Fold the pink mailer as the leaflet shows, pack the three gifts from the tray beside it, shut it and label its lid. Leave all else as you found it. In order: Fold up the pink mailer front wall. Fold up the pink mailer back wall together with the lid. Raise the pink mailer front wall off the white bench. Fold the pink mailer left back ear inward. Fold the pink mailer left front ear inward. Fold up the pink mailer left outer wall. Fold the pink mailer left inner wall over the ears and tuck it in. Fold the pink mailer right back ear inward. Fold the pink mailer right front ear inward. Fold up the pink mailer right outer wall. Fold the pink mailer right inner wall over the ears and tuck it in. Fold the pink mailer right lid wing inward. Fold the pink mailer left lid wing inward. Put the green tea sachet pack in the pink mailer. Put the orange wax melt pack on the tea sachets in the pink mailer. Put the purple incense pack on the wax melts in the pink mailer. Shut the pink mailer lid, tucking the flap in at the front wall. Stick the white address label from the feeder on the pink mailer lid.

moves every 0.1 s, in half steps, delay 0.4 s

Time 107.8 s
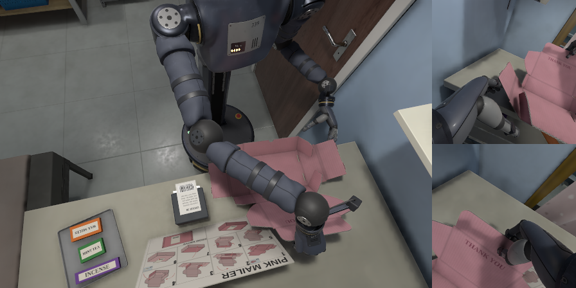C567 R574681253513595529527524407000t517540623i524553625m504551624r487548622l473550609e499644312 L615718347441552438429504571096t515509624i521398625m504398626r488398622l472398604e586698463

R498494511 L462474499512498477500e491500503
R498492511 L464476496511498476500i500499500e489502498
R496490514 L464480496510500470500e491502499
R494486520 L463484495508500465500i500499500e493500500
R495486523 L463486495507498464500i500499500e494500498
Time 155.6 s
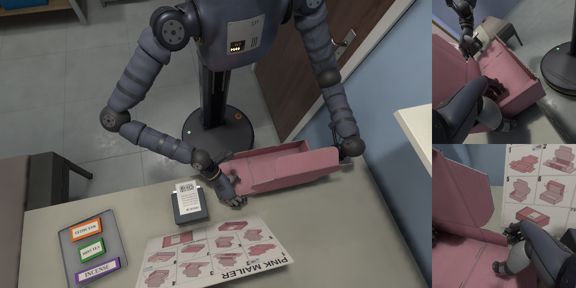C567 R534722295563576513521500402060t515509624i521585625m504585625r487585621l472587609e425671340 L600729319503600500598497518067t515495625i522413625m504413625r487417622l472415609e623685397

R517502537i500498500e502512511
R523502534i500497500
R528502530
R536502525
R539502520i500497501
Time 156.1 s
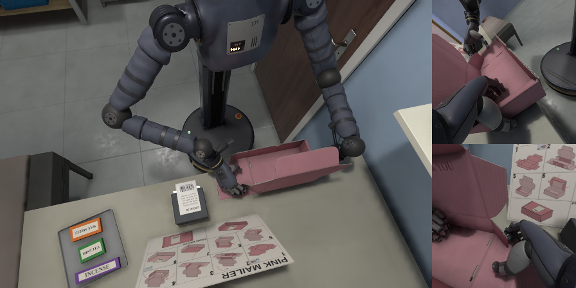C567 R536722306563576513521500402061t515509624i521586625m504585625r487585621l472587609e424674345 L600729319503600500598497518067t515495624i522413625m504413625r487417622l472415609e623686397

R542504513497500501500i500497501
R543506507494500498500
R543506499489500498500
R543508492485500497500
R543508485485500497500i501500499e536524504
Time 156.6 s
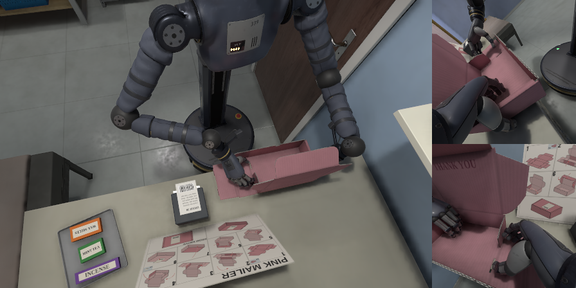C567 R544722312563576512521499402060t515509624i521584626m504585625r487585621l472587609e430681348 L600729319503600500598497518067t515495624i522413625m504413625r487417622l472415609e623686397

R539508480485500497500i501501499
R536508473483500496500
R531510470486500496500i500502500
R525508473489500498500
R515504476491500499500i500501500 L502534504
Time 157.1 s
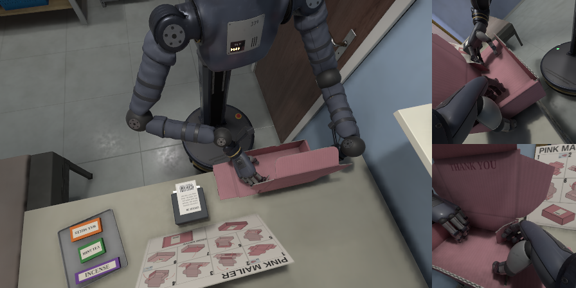C567 R555723310565576503520486403059t515509624i521582625m504584625r487585621l472587609e440689349 L600729319503600500598497518067t515495624i522413625m504413625r487417622l472415609e623686397

R510504485i500501500
Rm501503500
Rm501504500
hold
Rm501505500
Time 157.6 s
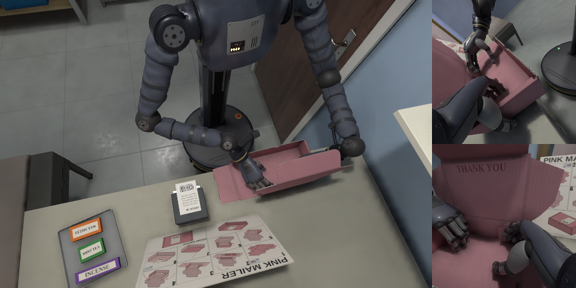C567 R560724305567574495520476405059t515509624i521584625m504582625r487585621l472587609e445692351 L600729319503600499598497519068t516495624i521412625m504413625r487417622l472415609e623686397

R503502495
Rm500505500
Rm500505500
R501500498m500506500
R493500507506498502500
R480498516512498503500
R462496526520498506500
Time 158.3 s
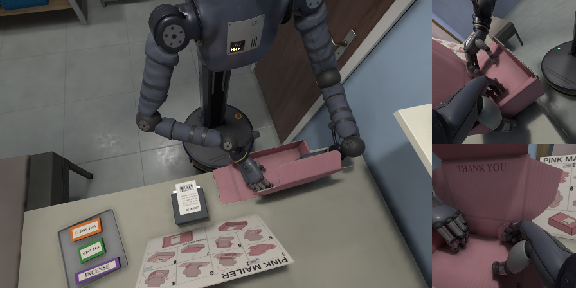C567 R560724305567574495520476405059t515509624i521584625m504583625r487585621l472587609e445692351 L600729319503600499598497519068t516495624i521412625m504413625r487417622l472415609e623686397

R447494527525498506500
R435494515526500505500m500498500e438450479
R429496499523502505500m500497500e435444479
R429498485514506504500m500497500
R429500481506512502500m500498500
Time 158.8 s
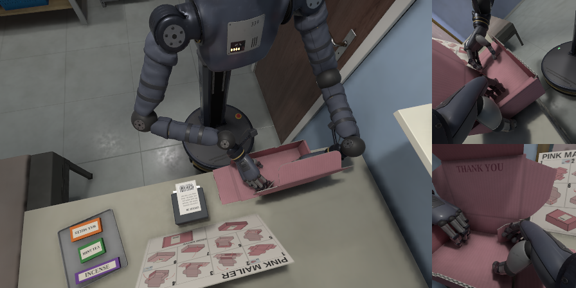C567 R552723311565576505521489403062t515509624i521584625m504588625r487585621l472587609e437687349 L600729319503600499598497519068t516495624i521412625m504413625r487417622l472415609e623686397

R427502488502522501500
R423504498500532500500
R426504512500534500500
R439502525500530500500
R473502542500518500500e482502543
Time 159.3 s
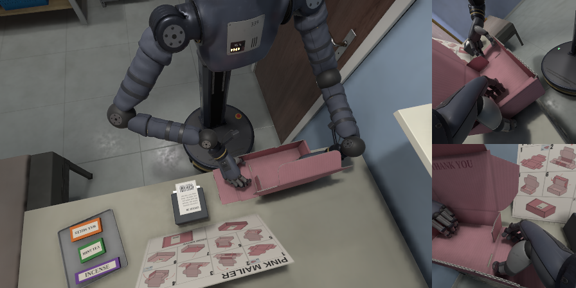C567 R534722309564577509514500401061t515509624i521584625m504585625r487585621l472587609e421677351 L600729319503600499598497519068t516495624i521412625m504413625r487417622l472415609e623686397

R507504552t501500500e502516530
R536504537502502501500e525534516
R549502513e539540502
R541500481
R525500461
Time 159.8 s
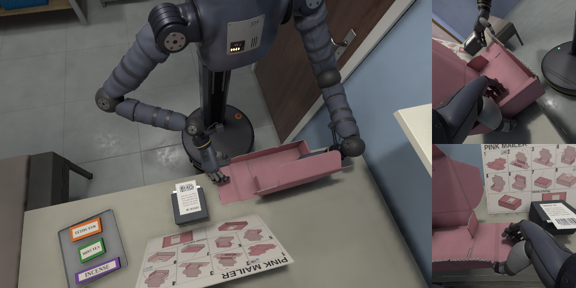C567 R520722316564576494491500400060t515509624i521584625m504585625r487585621l472587609e414677364 L600729319503600499598497519068t516495624i521412625m504413625r487417622l472415609e623686397

R519500455
R523500457
R529498462
R535498468
R541500474t501501500
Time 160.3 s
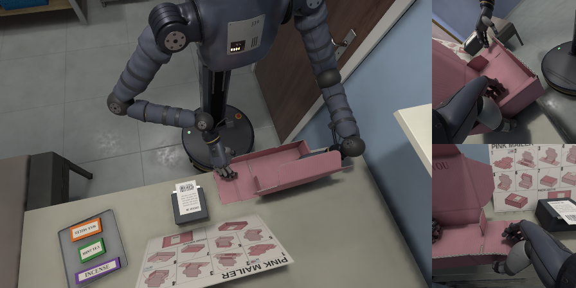C567 R529722314564577494490500400060t515509624i521584625m504585625r487585621l472587609e422683361 L600729319503600499598497519068t516495624i521412625m504413625r487417622l472415609e623686397

R544500480e539518480
R546500487t502501500e541518484
R547502494500500500500e543520489
R547502501500496500500t503502500e539518492
R545504508500492500500e531512489
